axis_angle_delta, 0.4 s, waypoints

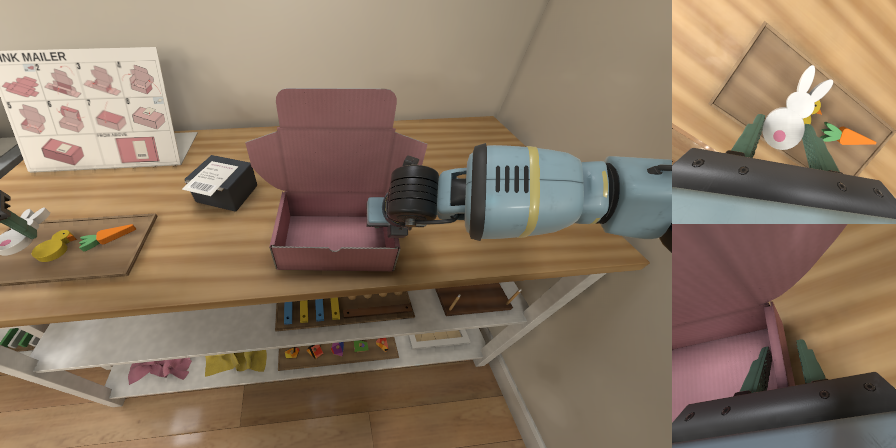R 614 -115 30, 53 -1 -85, -2 -100 0, 36. L 532 617 77, 22 13 -97, 50 -87 -1, 53. Base. Head 0 47. Camera 201 0 470, 68 0 -73, 0 -100 0

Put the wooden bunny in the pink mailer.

right position: -2.7 0.1 5.0; rotation: 0.12 0.99 0.02 1.7; gripper: 4.0
left position: 0.6 -10.4 1.1; rotation: -0.11 -0.01 -0.99 1.7; gripper: 3.9
base: 0.0 0.0 0.0
head: -0.1 -0.1
